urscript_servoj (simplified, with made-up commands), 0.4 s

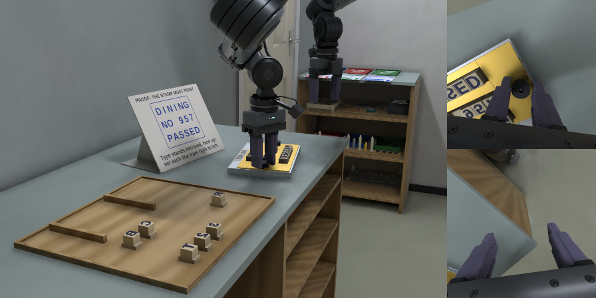R joints 31 70 -70 127 -69 -35 -8, 249 -309 113, 0 0 -100, -59 -81 0, 74. L joints 35 39 -79 108 -74 -46 120, 276 157 37, 0 0 -100, 46 89 0, 32. Torso joints 580. Base. Camera -101 1183 382, 41 -87 -28, -91 -42 -1
right: servoj([0.5472, 1.2253, -1.2278, 2.2127, -1.1991, -0.6193, -0.1383])
right: rq_move(54)
left: servoj([0.6088, 0.6838, -1.3784, 1.8800, -1.2930, -0.8113, 2.0943])
left: rq_move(169)
set_torso([0.580])
set_base([0.000, 0.000, 0.0000])

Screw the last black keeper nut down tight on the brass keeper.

right: servoj([0.5492, 1.2263, -1.2267, 2.2162, -1.2031, -0.6182, -0.1341])
left: servoj([0.5632, 0.6774, -1.3157, 1.8786, -1.3260, -0.8337, 2.5777])
left: rq_move(215)
set_torso([0.579])
